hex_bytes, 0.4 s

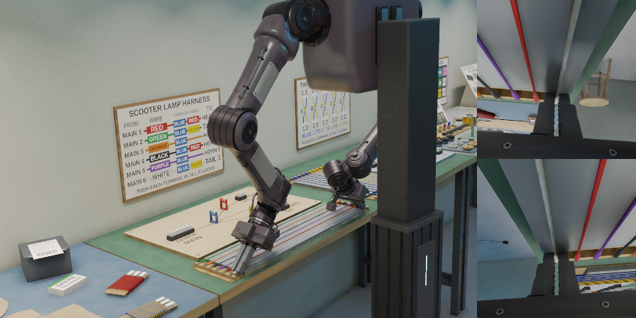R 372 639 1856, 47 71 53, -74 0 67, 4. L -35 639 1410, -48 71 -52, 74 1 -67, 4. Base. Camera 1442, -1 24 97, 100 5 0

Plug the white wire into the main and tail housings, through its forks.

6C68646D37BB8928B7FF46F27A569F83388472EFF4800800800
